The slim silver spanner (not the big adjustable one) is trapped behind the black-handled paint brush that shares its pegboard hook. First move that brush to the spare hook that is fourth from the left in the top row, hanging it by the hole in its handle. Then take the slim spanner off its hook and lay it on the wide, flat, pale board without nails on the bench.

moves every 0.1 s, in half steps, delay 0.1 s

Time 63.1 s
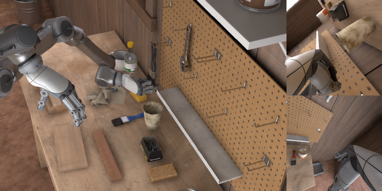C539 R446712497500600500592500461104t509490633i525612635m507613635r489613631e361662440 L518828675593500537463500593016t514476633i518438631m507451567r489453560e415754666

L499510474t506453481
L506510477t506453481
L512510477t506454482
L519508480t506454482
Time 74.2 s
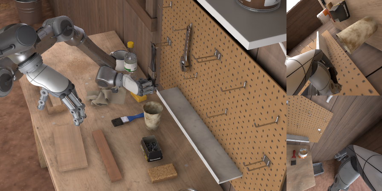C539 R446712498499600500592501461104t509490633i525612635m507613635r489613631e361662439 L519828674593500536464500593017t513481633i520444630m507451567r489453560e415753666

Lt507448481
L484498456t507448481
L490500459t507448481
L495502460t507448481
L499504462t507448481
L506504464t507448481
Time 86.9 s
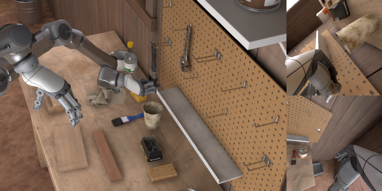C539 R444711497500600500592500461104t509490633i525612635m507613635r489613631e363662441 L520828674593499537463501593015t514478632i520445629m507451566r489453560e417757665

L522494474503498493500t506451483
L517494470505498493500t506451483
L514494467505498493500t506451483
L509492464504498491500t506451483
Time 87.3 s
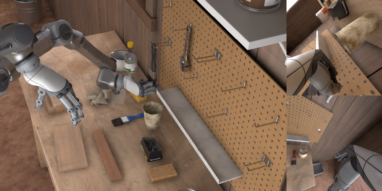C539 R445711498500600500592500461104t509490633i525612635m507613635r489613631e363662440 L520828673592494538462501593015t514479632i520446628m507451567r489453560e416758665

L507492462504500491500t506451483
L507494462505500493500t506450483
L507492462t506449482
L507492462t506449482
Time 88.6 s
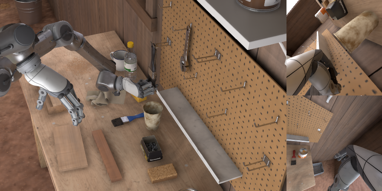C539 R446712497499600500592500461104t509490633i525612635m507613635r489613631e362662439 L519828673593490536463500593016t514481633i520446628m507451567r489453560e416758666

L473496466t506449482
L471496465t506449482
L467496463t506449482
Lt507449482
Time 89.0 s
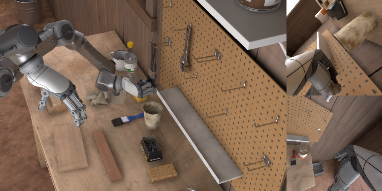C539 R447712497499600500592501461104t509490633i525612635m507613635r489613631e362662439 L518828673593489536464500593017t514480633i520444629m507451567r489453560e415757666

L469496463t507449482
Lt507449481
Lt507449481i503519490
Lt507449481
Lt506449481
L473496462t506449481
L482496461t506449481
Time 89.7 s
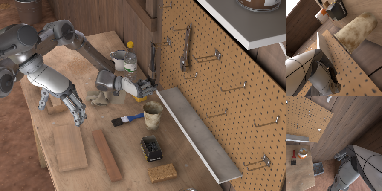C539 R447712498499600500592501461104t509490633i525612635m507613635r489613631e361662439 L518828673593489536464500593017t514480633i519444630m507451567r489453560e415757666

L492496457t507449481e511514494
Re512498522 L497496460t507449481e513514492
L503496461t507449481
L509496464t507449481
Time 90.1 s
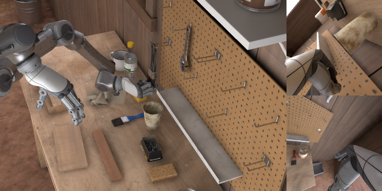C539 R445711498500600500592500461104t509490633i525612635m507613635r489613631e361662440 L518828672593489536464499593016t514480633i519444629m507451567r489453560e416758666

L521496470t506450482
L528496474t506450482
L529496480t506453483
L510498500t504461486i505527487
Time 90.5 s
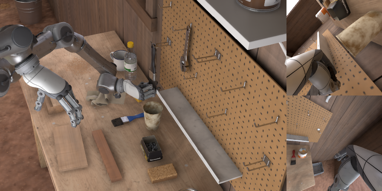C539 R446712495499600501592501460104t509490633i525612635m507613635r489613631e362662440 L523828667592489537463501593000t517461629i518440630m507450567r489453560e418761664

L496496509502498502500t501474490i505527485
L488496512t500476491i505526486
Lt500476491i504525487
Lt500477492
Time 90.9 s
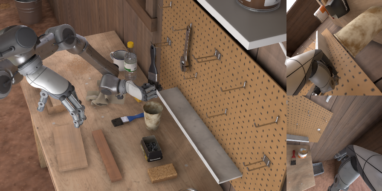C539 R446712497499600500592501461104t509490633i525612635m507613635r489613631e362661441 L522828669592489538462501593000t518459629i520444629m507450566r489453560e418761664

Lt500477492i504522489
R498500488 Lt500477492i503521489
Lt500476492
L497496496t499476492i504524488
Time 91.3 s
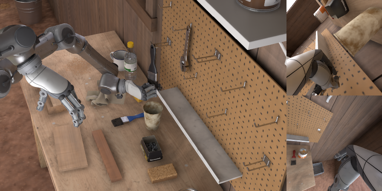C539 R446712496499600500592501461104t509490633i525612635m507613635r489613631e362662441 L523828668592489537462501593000t517461629i519441630m507450566r489453560e418761664

Lt499476492
L493498497t499476491i504524487
L489500494t499477492i504526486
L484504493t499477492
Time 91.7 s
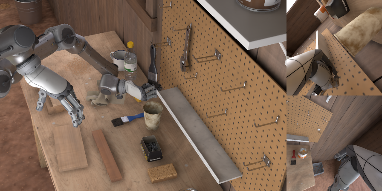C539 R446712496499600500592501461104t509490633i525612635m507613635r489613631e362662441 L522828668592489537462501593000t517459629i519443629m507450566r489453560e417761664

L478506492t499477492i504523488
L470504489t499477491
L461502485t498477492
L452502481t498478492i504524486
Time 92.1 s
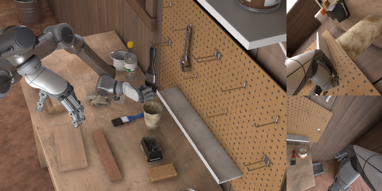C539 R446712496499600500592501461104t509490633i525612635m507613635r489613631e362662441 L517830666592489537462500593000t518458629i519443629m507450565r489453560e416759666

L452500481t497479492i504524486
L467498488t497480493i504525486
L487496494t497480493i504524487
Lt497480493i503523487
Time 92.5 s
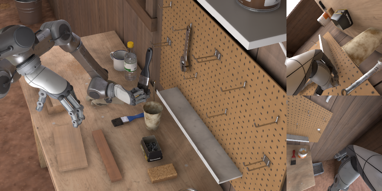C539 R445712496499600500592501461104t509490633i525612635m507613635r489613631e362662441 L510830663592489537462500593000t518458629i520445628m506450565r489453560e414757667

Lt497479493i503521489
L498498498t497478493
Lt497478493
Lt497478493i503522488
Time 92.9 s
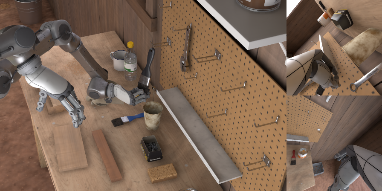C539 R446712496499600500592501461104t509490633i525612635m507613635r489613631e362662441 L510830663592489537463500593000t517460629i520444629m506450566r489453560e414757667

Lt496478493
L491496496t496479493
L467498486t496479493
L444498474500502500500t496480493i503522487
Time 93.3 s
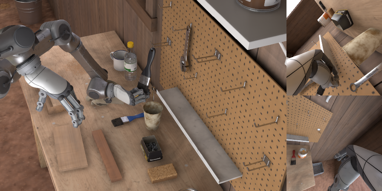C539 R446712496499600500592501461104t509490633i525612635m507613635r489613631e362662441 L509830663592489537462500593000t518458629i520444629m506450566r489453560e413756667

L439486456500510500500t496480493
L450474438500520498500t496480493
L463460421502532498500t496480493
L475454411502538498500t495480493
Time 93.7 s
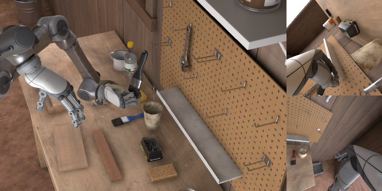C539 R445712496499600500592501461104t509490633i525612635m507613635r489613631e362662441 L497826650596489525474500597000t518458629i520445628m506450566r489453560e411750668

L480448406500540498500t495480493
L484446405500538498500t495480493
L489444406498532500500t495479493i503522488
L493440406497528505500t495479494
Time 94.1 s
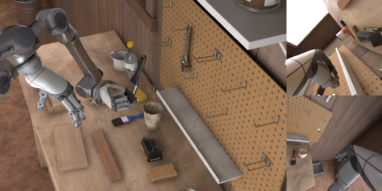C539 R446712496499600500592501461104t509490633i525612635m507613635r489613631e362662441 L495817632599489503497500600000t517459629i520445628m506450566r489453560e411741667

L498438405497522507500t495479494
L504434404496516509500t495479493
L513430404494510511500t495478492i503523487
L515430406495506515500t495478493
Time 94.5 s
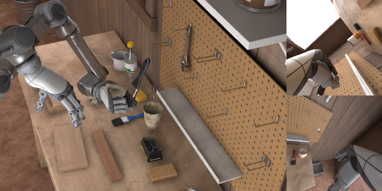C539 R446712496499600500592501461104t509490633i525612635m507613635r489613631e362662441 L496805612599494491509504599000t517459629i520444628m506450566r489453560e411732665

L517428405495504515500t494480494
L517428405493502516500t494482494i503525485
L519428405493502516500t494481493i503524485
L519428405493502518500t494479493i503522487
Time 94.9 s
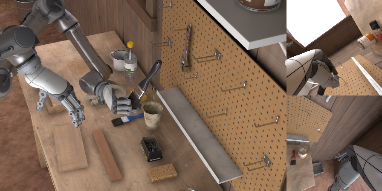C539 R446712496499600500592501461104t509490633i525612635m507613635r489613631e362662441 L500791592599505490510510599000t517459629i520445628m506450566r489453560e411726664

L519426405493502518500t494480494
L519428405493502516500t494481494
L519428405493502516500t494480493
L519428405493500516500t494478493
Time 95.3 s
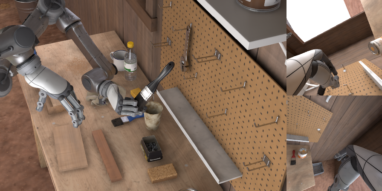C539 R446712496499600500592501461104t509490633i525612635m507613635r489613631e362662441 L505777573598516488509516598000t517461630i520445628m506450566r489453560e414729663

L519426405493500516500t494478493i503523487e552540482
L518426403493502516500t494479494e562530470
L518424401493502516500t493480494e570518459
L518426401493500516500t494479493
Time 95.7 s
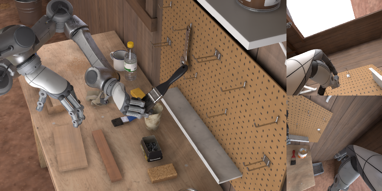C539 R446712496499600500592501461104t509490633i525612635m507613635r489613631e362662441 L511762551595529487507522597000t517460630i520445628m506450566r489453560e426734658

L517430403494500513500t494479493
L519436407494500513500t493479493
L528450420496500511500t493480494
L540468431497500507500t493481494
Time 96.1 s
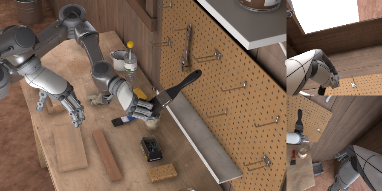C539 R446712496499600500592501461104t509490633i525612635m507613635r489613631e362661441 L516750532591539485504527596000t517459629i520445628m506450566r489453560e440732646

L551490446t493480494
L551504460t493479493
L532504478t493479493
L511500492t493479493
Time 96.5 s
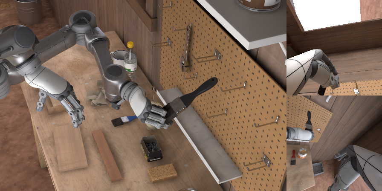C539 R446712496499600500592501461104t509490633i525612635m507613635r489613631e362661441 L525750524591540485504527596000t517459629i520445628m506450566r489453560e448734637

Lt493480494
Lt493480494
Lt493480493
Lt493479493
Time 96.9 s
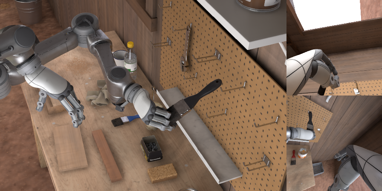C539 R445712496500600500592500461104t509490633i525612635m507613635r489613631e362661441 L526750524591539485504528596000t517460630i520445628m506450566r489453560e448734637

L497498496t493479493i503523486
Lt493480493
Lt493480493
Lt493480494
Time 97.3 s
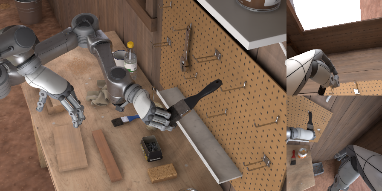C539 R446712496499600500592501461104t509490633i525612635m507613635r489613631e362661441 L526750524591539485504527596000t517459629i520445628m506450566r489453560e448734636

Lt493480494
L496498499t493479494
L500506500502500498500t493477493
L506516501503500495500t493477493
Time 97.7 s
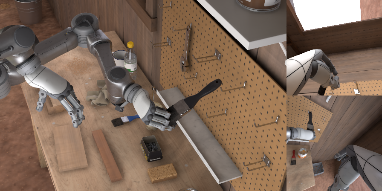C539 R446712496499600500592501461104t509490633i525612635m507613635r489613631e362661441 L526750524591539485504527596000t517461630i520445628m506450566r489453560e448735636

L509520502503500495500t493478493
L507518503t493479493
L503512504t493479493
L500510502t493480493
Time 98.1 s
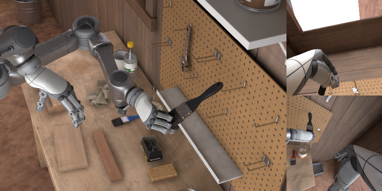C539 R446712496499600500592501461104t509490633i525612635m507613635r489613631e362661441 L528754525592537486504526596000t517459629i520445628m506450566r489453560e449738637

L502508502t493480493
L504510501t493480494
L504508501t493479494
L502506500t493479494
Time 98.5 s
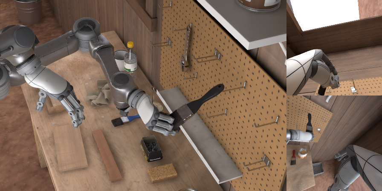C539 R446712496500600500592501461104t509490633i525612635m507613635r489613631e362661441 L530757525592537486505526597000t517461630i520445628m506450566r489453560e449740637

L498504500t493478493
L496504499t493477492
Lt493478493
Lt493479494
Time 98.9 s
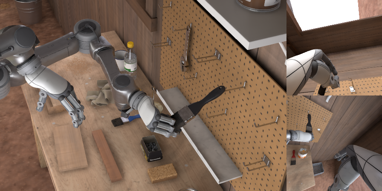C539 R446712496499600500592501461104t509490633i525612635m507613635r489613631e362661441 L530758526592537486505526596000t517459629i520445628m506450566r489453560e449741637

Lt493480494
Lt493479493
Lt493478492
Lt493478493
Lt493479494
L494496499t493480494i503523487
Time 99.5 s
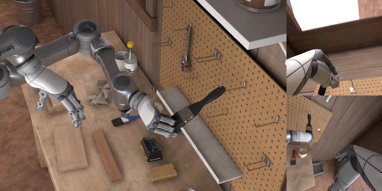C539 R446712496499600500592501461104t509490633i525612635m507613635r489613631e362661441 L530758526592537486505526596000t517460630i520445628m506450566r489453560e449741637

Lt493479493
Lt493477492
Lt493478492
Lt493479493
L498502500501500496500t492481494
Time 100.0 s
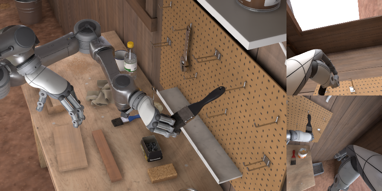C539 R446712496499600500592501461104t509490633i525612635m507613635r489613631e362661441 L530758526592537486505526597000t517459629i520445628m506450566r489453560e449741637

L511522504503502483500t492481494
L524544508507504472500t493479493e508576499
L533552512510502468500t493478493
L533548514512502467500t493478493
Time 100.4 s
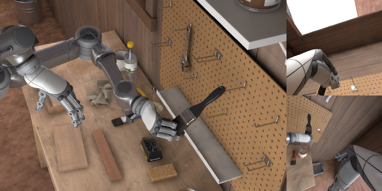C539 R446712496499600500592501461104t509490633i525612635m507613635r489613631e362662441 L536766528597521485511519598000t517460629i520445628m506450566r489453560e450753637

L535542514512500467500t493479493
L537538513512500467500t493479493
L539534513512500467500t493480493
L541532515512500467500t493480494
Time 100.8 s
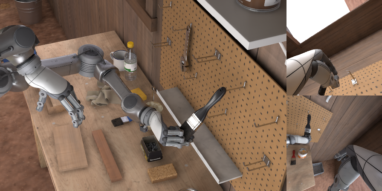C539 R446712496500600500592501461104t509490633i525612635m507613635r489613631e362662441 L544772531599502486514509599000t517459629i520445628m506450566r489453560e449774634

L544530516512500467500t493480494
L549530521513498469500t493479494
L551526525513498469500t493479493
L549520523513498469500t493478493
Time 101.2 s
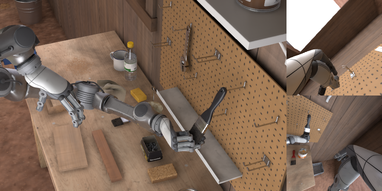C539 R446712496499600500592501461104t509490633i525612635m507613635r489613631e362662441 L555777535597482485515497599000t517460629i520445628m506450566r489453560e443808615

L549516521512498467500t493478493
L550510519512498467500t493480493
L552508519512500467500t493480493
L552504519510500468500t493480493
